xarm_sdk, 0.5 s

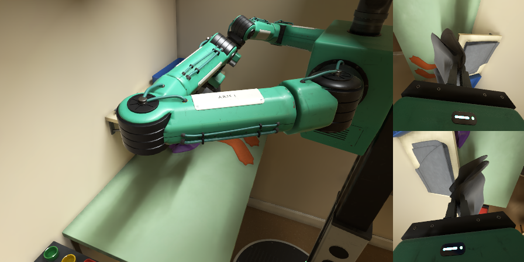R 532 -65 552, 42 28 -87, -87 -15 -47, 9. L 495 127 553, 49 -17 -86, 87 16 46, 8. Base. Camera 63 836 953, 43 -71 -56, -85 -53 2
right.set_servo_cartesian([532.0, -64.7, 552.3, -151.7, 10.5, -74.9])
right.set_gripper_position(68)
left.set_servo_cartesian([495.3, 126.6, 552.6, 151.6, 13.2, 93.1])
left.set_gripper_position(60)
base.move(0.0, 0.0, 0.0)

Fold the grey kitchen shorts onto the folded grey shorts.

right.set_servo_cartesian([576.1, -74.4, 608.8, -145.3, 10.2, -73.6])
right.set_gripper_position(38)
left.set_servo_cartesian([540.5, 116.7, 608.4, 145.0, 12.3, 91.6])
left.set_gripper_position(32)
base.move(0.0, -0.1, 0.0)
